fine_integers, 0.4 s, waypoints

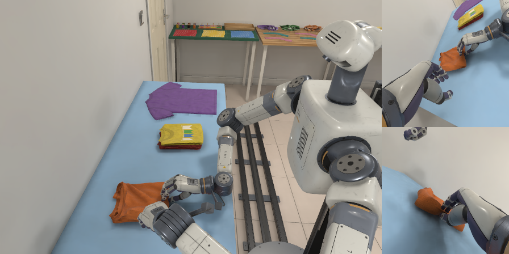R 558 6 27, 74 8 -67, 66 8 74, 5, tips 15 37 124, 21 57 126, 4 57 126, -13 57 122, -28 57 109. L 539 215 132, 7 -12 -99, -53 84 -14, 33, tips 14 -23 124, 21 -71 125, 4 -71 125, -13 -72 122, -28 -73 109. Base. Camera 424 711 816, 5 -83 -55, -100 -7 1
55815,578,2652,16378,18346,8126,505,1483,3676,12433,2124,5674,12574,388,5688,12558,-1326,5695,12155,-2757,5681,10903,53946,21503,13154,-8614,29734,-2054,3297,1444,-2321,12400,2082,-7118,12507,378,-7118,12507,-1268,-7158,12177,-2792,-7336,10946,0,0,0

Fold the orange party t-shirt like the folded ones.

55369,532,3344,16518,18492,7962,2362,1470,2733,12420,2120,6725,12569,406,6714,12535,-1256,6781,12172,-2752,6918,10909,53944,21505,13156,-8614,29733,-2053,3320,1466,-2371,12405,2078,-7081,12504,380,-7125,12503,-1265,-7165,12174,-2788,-7355,10946,1,5,1
